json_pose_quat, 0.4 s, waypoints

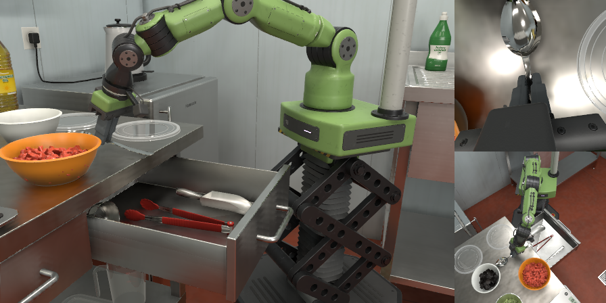R 622 -56 830, 28 -33 -90, -76 -65 0, 9. Camera 700 902 1104, -37 -87 -32, -92 39 0
{"arm": {"position": [0.622, -0.056, 0.830], "rotation": [0.093, 0.886, -0.407, 0.200], "gripper": 0.009}}

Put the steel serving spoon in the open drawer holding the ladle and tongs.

{"arm": {"position": [0.593, -0.016, 0.889], "rotation": [0.087, 0.885, -0.412, 0.198], "gripper": 0.000}}
